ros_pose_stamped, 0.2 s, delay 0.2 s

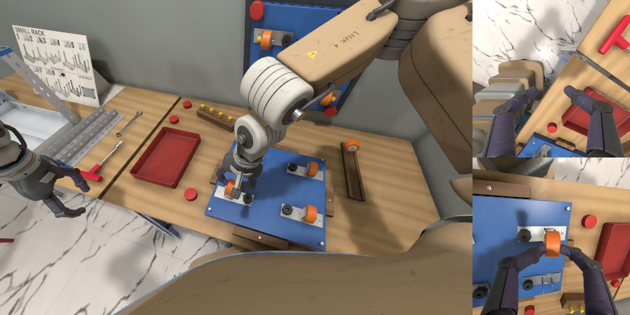R 307 -62 114, 11 19 -98, 49 84 22, 17, tips 0 -15 144, 0 19 146. L 349 321 140, 0 0 -100, 100 5 0, 42, tips 0 30 146, 0 -29 147. Base. Camera 91 -16 553, 56 -14 -81, -25 -97 0
right_pose: {position: {x: 0.3069, y: -0.0623, z: 0.1143}, orientation: {x: 0.261, y: 0.959, z: 0.106, w: 0.030}}
right_gripper: {position: 0.0171}
right_thumb: {thumb_x: 0.0000, thumb_y: -0.0147, thumb_z: 0.1442}
right_index: {index_x: 0.0000, index_y: 0.0191, index_z: 0.1459}
left_pose: {position: {x: 0.3489, y: 0.3211, z: 0.1396}, orientation: {x: 0.688, y: 0.725, z: -0.001, w: 0.001}}
left_gripper: {position: 0.0422}
left_thumb: {thumb_x: 0.0000, thumb_y: 0.0295, thumb_z: 0.1463}
left_index: {index_x: 0.0000, index_y: -0.0293, index_z: 0.1467}
base: {forward: 0.0000, left: 0.0000, turn_left: 0.000}

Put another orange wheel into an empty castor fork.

right_pose: {position: {x: 0.3087, y: -0.0605, z: 0.1079}, orientation: {x: 0.262, y: 0.962, z: 0.070, w: 0.020}}
right_gripper: {position: 0.0025}
right_thumb: {thumb_x: 0.0000, thumb_y: 0.0224, thumb_z: 0.1192}
right_index: {index_x: 0.0000, index_y: -0.0379, index_z: 0.0970}
left_pose: {position: {x: 0.3489, y: 0.3211, z: 0.1396}, orientation: {x: 0.688, y: 0.725, z: 0.000, w: 0.001}}
left_gripper: {position: 0.0425}
left_index: {index_x: 0.0000, index_y: -0.0300, index_z: 0.1467}
